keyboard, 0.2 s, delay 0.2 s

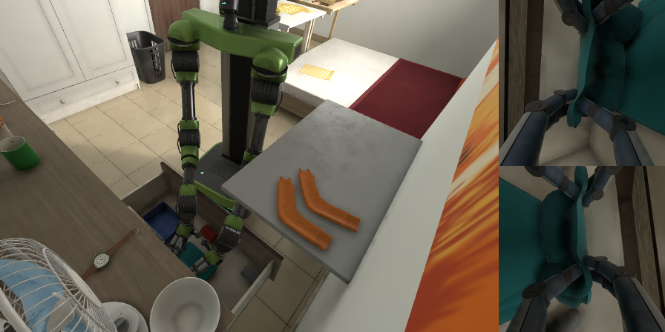R -250 1059 435, -27 41 -87, -28 -90 -34, 2, tips 0 -7 142, 12 9 147, -12 16 145. L -162 1059 359, -72 44 -54, 28 89 35, 1, tips 0 2 143, 12 -13 149, -12 -19 145. Base. Camera 1487, 5 73 68, 100 -7 0

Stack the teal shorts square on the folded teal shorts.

R> d5 f6 w6 i2 l2 x2 L> d5 f6 w5 i2 l2 x1
